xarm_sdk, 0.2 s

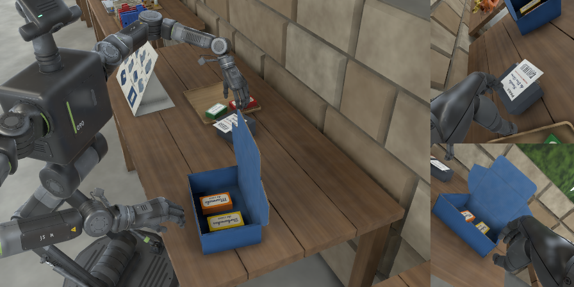R 419 -199 151, 30 30 -91, 64 64 42, 31, tips 15 24 124, 21 70 125, 4 69 126, -12 70 121, -27 72 110. L 396 477 125, -5 4 -100, -76 65 7, 83, tips 15 2 125, 21 -95 125, 5 -96 126, -13 -96 122, -28 -96 106. Base. Camera 810 -832 973, -28 74 -61, 95 31 -6
right.set_servo_cartesian([419.0, -198.6, 151.5, 155.1, 0.1, 134.8])
right.set_gripper_position(272)
right.move_thumb(14.8, 23.8, 124.3)
right.move_index(20.6, 69.9, 125.1)
right.move_middle(3.8, 69.2, 125.6)
right.move_ring(-12.3, 70.2, 121.4)
right.move_little(-27.4, 72.2, 109.6)
left.set_servo_cartesian([395.7, 476.8, 125.3, 176.1, -0.3, -130.6])
left.set_gripper_position(732)
left.move_thumb(14.5, 2.4, 124.6)
left.move_index(20.8, -95.0, 125.4)
left.move_middle(4.5, -95.7, 125.6)
left.move_ring(-12.9, -96.1, 122.0)
left.move_little(-27.7, -96.5, 106.4)
base.move(0.0, 0.0, 0.0)

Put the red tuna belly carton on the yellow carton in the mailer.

right.set_servo_cartesian([419.0, -198.7, 151.5, 155.1, 0.0, 134.8])
right.set_gripper_position(273)
right.move_thumb(14.8, 23.9, 124.3)
right.move_middle(3.8, 69.1, 125.6)
right.move_ring(-12.3, 70.3, 121.5)
right.move_little(-27.4, 72.4, 109.6)
left.set_servo_cartesian([390.5, 542.3, 124.4, 177.5, 0.2, -133.6])
left.set_gripper_position(737)
left.move_thumb(14.7, 2.6, 124.5)
left.move_index(20.8, -95.1, 125.3)
left.move_middle(4.5, -96.5, 125.7)
left.move_ring(-12.8, -96.2, 122.0)
left.move_little(-27.4, -96.8, 105.7)
base.move(0.1, -0.1, 0.0)
